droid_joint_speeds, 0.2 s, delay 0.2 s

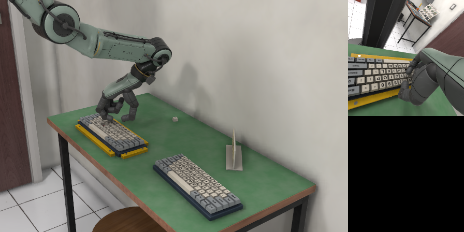R joints -33 31 43 24 -104 -140, 418 298 39, -3 -1 -100, -99 11 2, 11, tips 22 35 128, 23 78 131, 8 52 89, -13 48 79. Torso joints 789. Base. Camera 506 -1043 650, 6 91 -41, 100 -7 1

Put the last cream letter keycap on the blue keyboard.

[0.13, 0.00, 0.00, 0.21, 0.25, 0.55, 0.91, 0.000, 0.000, 0.000, 0.000, 0.000, 0.000, 0.000, 0.000, 0.000, 0.000, 0.000, 0.000, 0.000, 0.000, 0.000, 0.00]
